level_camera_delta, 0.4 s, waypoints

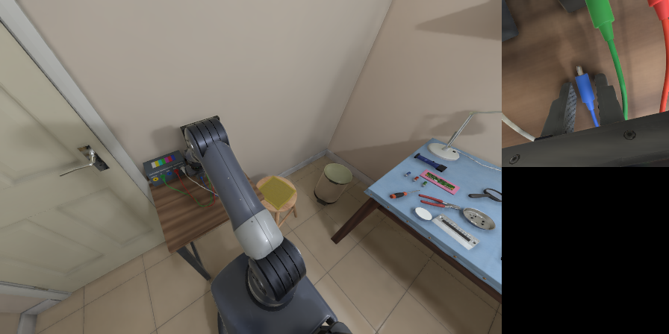R -282 729 605, -12 96 23, 87 -1 49, 24. Base. Camera 743, 0 73 68, 100 0 0

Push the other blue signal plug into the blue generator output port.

R500500500500500501477 B500500500
